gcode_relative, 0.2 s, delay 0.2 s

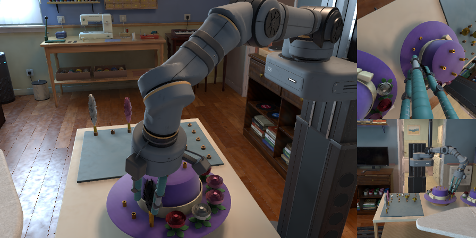R 596 297 907, 8 -32 -94, 19 -93 33, 43. Camera 652 831 1336, -20 -89 -41, -98 22 0

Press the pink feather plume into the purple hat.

G91 G1 X0.0 Y-7.4 Z50.7 A0.8 B0.2 C0.1 S43.2
